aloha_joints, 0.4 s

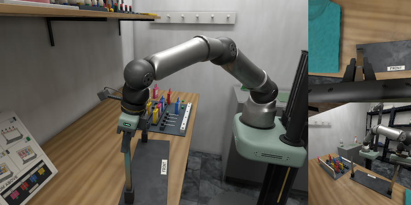R joints -44 52 17 50 -22 72 49, 514 534 227, 19 3 -98, 17 -99 0, 16. Torso joints 519. Base. Camera 306 994 573, 24 -89 -38, -96 -26 1
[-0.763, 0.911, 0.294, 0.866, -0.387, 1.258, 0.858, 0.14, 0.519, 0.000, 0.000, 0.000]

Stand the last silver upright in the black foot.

[-0.761, 0.932, 0.285, 0.920, -0.392, 1.189, 0.874, 0.00, 0.519, 0.000, 0.000, 0.000]
